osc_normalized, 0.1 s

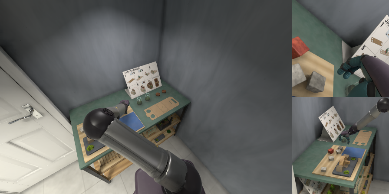R 629 231 110, 19 -16 -97, 97 14 17, 71, tips 15 4 124, 24 89 125, 6 89 126, -10 40 66, -21 39 60. Camera 23 144 839, 70 -11 -71, -15 -99 0

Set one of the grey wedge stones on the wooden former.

[0.026, 0.034, -0.013, -0.106, 0.012, 0.029, -0.46, 0.000, 0.000, 0.000, 0.000, 0.000, 0.000, 0.000, 0.000, 0.000, 0.000, 0.000, 0.000, 0.000, 0.000, 0.000]
